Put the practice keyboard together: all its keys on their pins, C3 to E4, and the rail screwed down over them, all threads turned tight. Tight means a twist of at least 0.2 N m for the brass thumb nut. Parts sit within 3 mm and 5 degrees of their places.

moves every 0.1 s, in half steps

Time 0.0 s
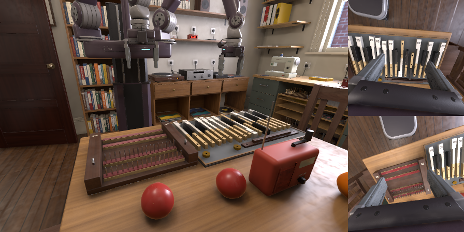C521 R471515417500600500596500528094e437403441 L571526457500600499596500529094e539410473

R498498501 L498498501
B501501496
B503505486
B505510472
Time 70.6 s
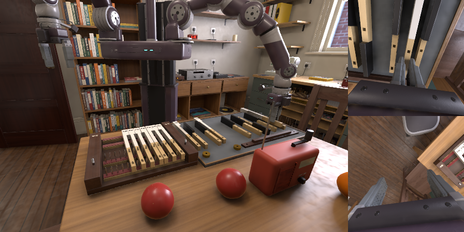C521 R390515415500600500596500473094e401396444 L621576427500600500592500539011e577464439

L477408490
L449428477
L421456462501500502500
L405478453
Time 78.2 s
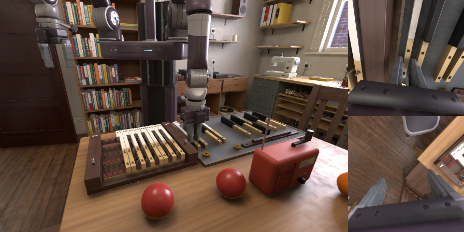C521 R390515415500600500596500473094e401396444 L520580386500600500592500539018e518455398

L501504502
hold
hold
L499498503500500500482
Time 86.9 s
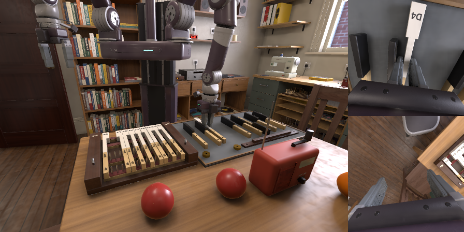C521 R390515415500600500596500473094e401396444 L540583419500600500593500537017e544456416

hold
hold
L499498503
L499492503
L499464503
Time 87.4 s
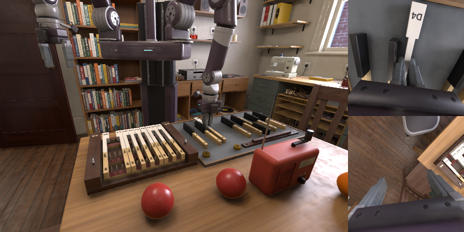C521 R390515415500600500596500473094e401396444 L540582419500600500593500537011e543455416

L498432501
L492410497
L482408491
L453428475
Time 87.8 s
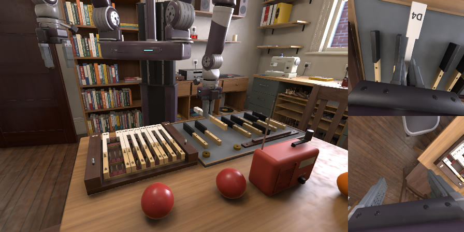C521 R390515415500600500596500473094e401396444 L538565418500600500593500537011e539438417

L426456458
L409480448e407482461
L404494446e406496459
L404500446e409502455
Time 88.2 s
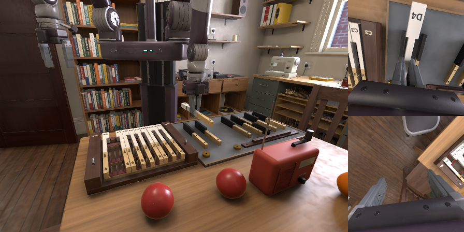C521 R390515415500600500596500473094e401396444 L520560407501600501593499537011e519433410

Re499498498 L404500446498500501500e412502445
L406502446e414504453
L406502446499498503500
L405500444
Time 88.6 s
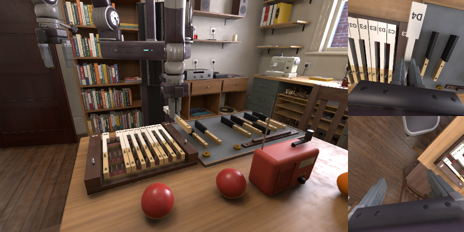C521 R390515415500600500596500473094e401396444 L499560396501600500593499538011e500433402

L405500444e429510499
Re500502500 L404500442500500500500e434516503
L400498439e435516500
L400498442498500501500
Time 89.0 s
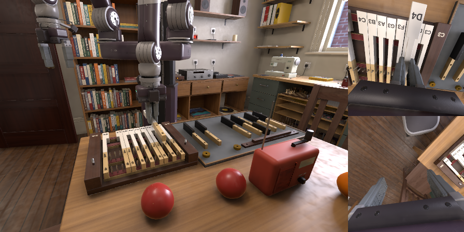C521 R389515415500600500596500473094e401396444 L479560383501600501592499538011e486436401

L400502444
L402502443498498501500
L406502446
L420514456500500504500
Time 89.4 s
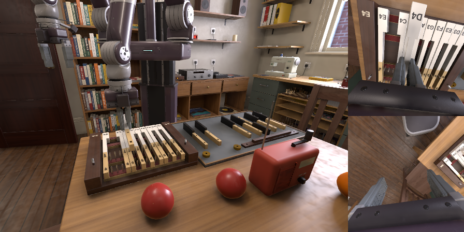C521 R389515415500600500596500473094e401396444 L458561371501600500592499539011e474442399

L442526467
L470520482500500504500
L488508495
hold
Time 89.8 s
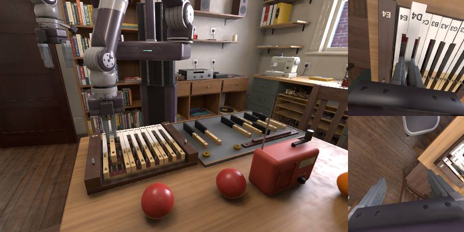C521 R389515415500600500596500473094e401396444 L450565367499600501592501539011e471449397

L502498504
L504500503
L505508502
L505516502497498499500
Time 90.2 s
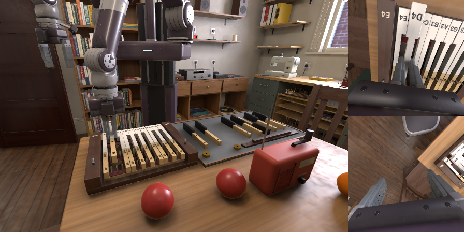C521 R389515415500600500596500473094e401396444 L450565367498600501592501539011e471449397

L505520502
L503522501
L501524502
L501526502
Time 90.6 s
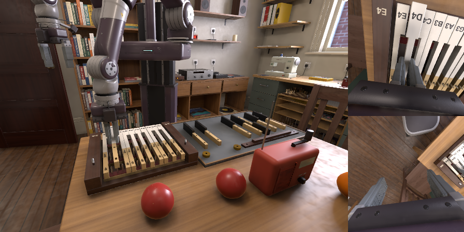C521 R389515415500600500596500473094e401396444 L451570367499600500592501540011e470454397

L501530502
L501530502
L501518502
hold
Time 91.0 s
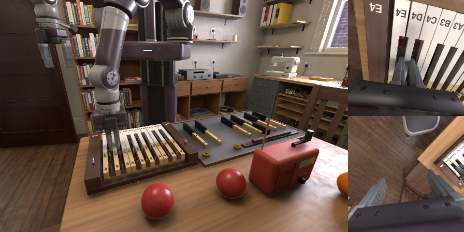C521 R389515415500600500596500473094e401396444 L451576367499600500592501540011e470459396

hold
L501500502500500500510
L501500502500500500507
L501494502
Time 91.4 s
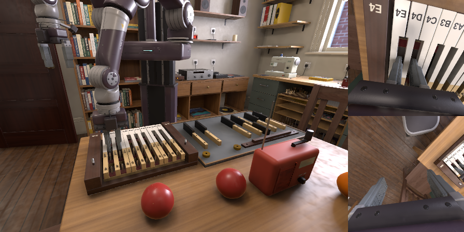C521 R389515415500600500596500473094e401396444 L451576367499600500592501540021e470459396

L501466502499500498500
L506436503
L526430516
L553442531
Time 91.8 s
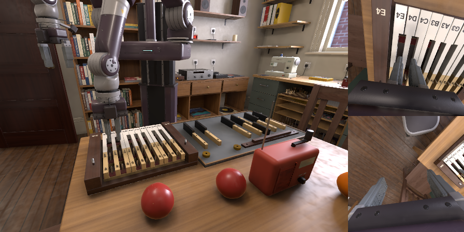C521 R389515415500600500596500473094e401396444 L453566368500600500592501540018e471449398

L575466544
L590488555
L597498560502502499500
L597498560
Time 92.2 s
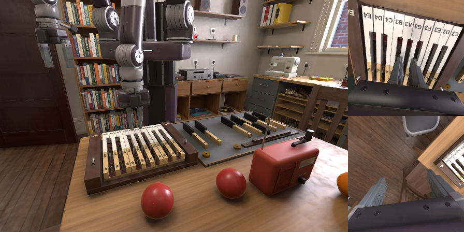C521 R389515415500600500596500473094e401396444 L470562378499600499592501539018e481439400

L597498560502500499500
L597498560e563486508
Re499502498 L597498560e570492522
L597498560e575494522
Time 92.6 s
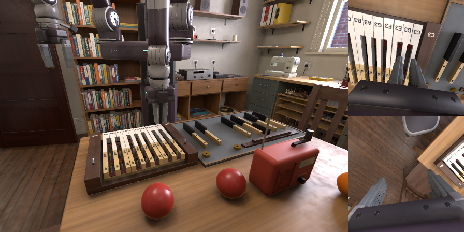C521 R389515415500600500596500473094e401396444 L488562389500600500592501539018e494436402

Re499498498 L597498560e577494505
L594502559e584500505
L591512554
L582526552
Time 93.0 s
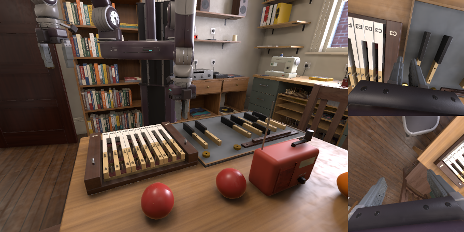C521 R390515415500600500596500473094e401396444 L509563401499600500592501539018e512436403

L557548540
L532560522499500498500
L514542509
L505514504
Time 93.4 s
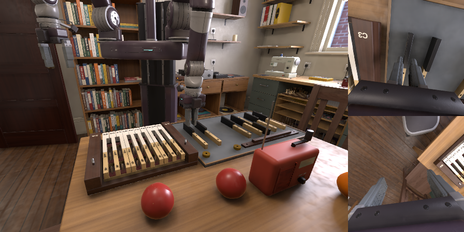C521 R390515415500600500596500473094e401396444 L520574407500600500592501539018e522447402

hold
hold
L499520503
L498536501
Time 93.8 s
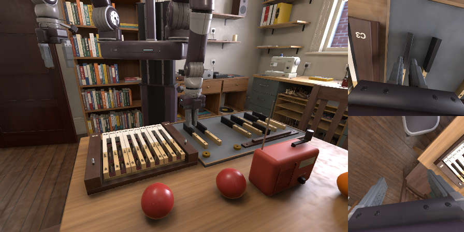C521 R390515415500600500596500473094e401396444 L520575407500600500592500539018e522449402

L498526501
L500508500500498500500
hold
hold
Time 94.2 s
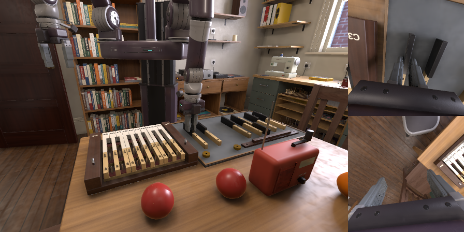C521 R390515415500600500596500473094e401396444 L520579407500600500592500540018e522453401

L499498503500500500482
hold
hold
hold
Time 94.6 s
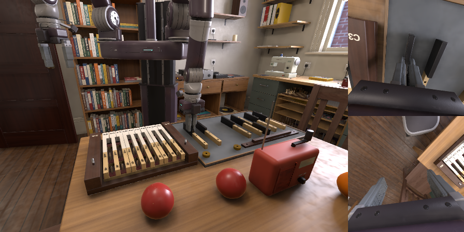C521 R390515415500600500596500473094e401396444 L520579407500600500592500540010e522452401

L501492502
L501468502
L500440500
L496420497
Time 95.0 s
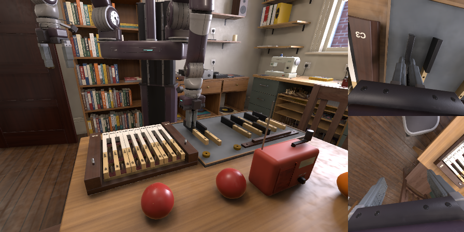C521 R390515415500600500596500473094e401396444 L520574407500600500592500540010e521446402

L489416492
L469430476
L447450455
L434474440
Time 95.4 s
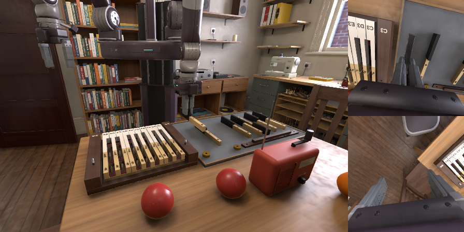C521 R390515415500600500596500473094e401396444 L513558402500600500592500540010e513431405

L429492433
Re501500502 L427502434e436506452
Re502500504 L429506438e437508436
L442518449e449522455
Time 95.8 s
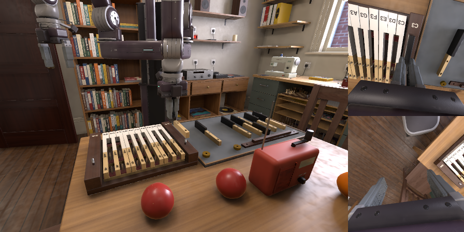C521 R390515415500600500596500473094e401396444 L498557388500600501592500540010e499431396

L458528463
L478518480
hold
L500498500
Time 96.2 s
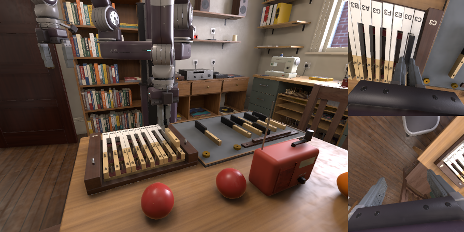C521 R389515415500600500596500473094e401396444 L492561383500600500592500540010e495435393

hold
L501502502
L502508499
L505516497
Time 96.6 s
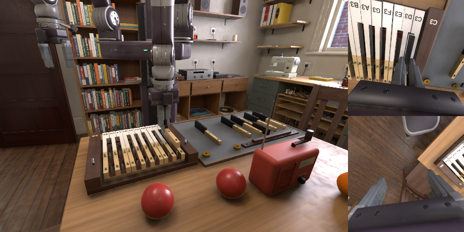C521 R389515415500600500596500473094e401396444 L492562382500600500592500540010e495436393

L506520499
L503520501
L501522502
L499526503
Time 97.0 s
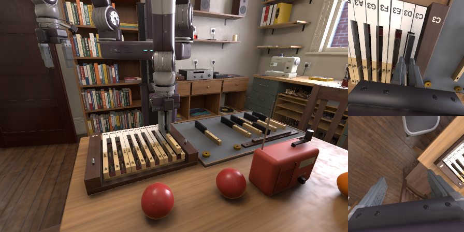C521 R390515415500600500596500473094e401396444 L493566382500600500592500540010e495441392

L501530502
L500528500
L500518500
hold
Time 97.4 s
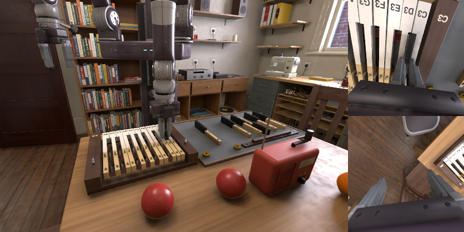C521 R390515415500600500596500473094e401396444 L493573382500600500592500540010e495447392

hold
hold
L501500502500500500510
L502500504500500500507
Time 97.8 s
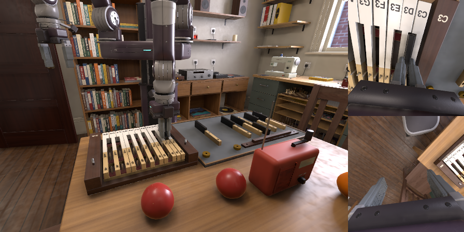C521 R389515415500600500596500473094e401396444 L493573382500600500592500540020e495447392

hold
hold
L499494503
Re500500500 L499470503e497472495
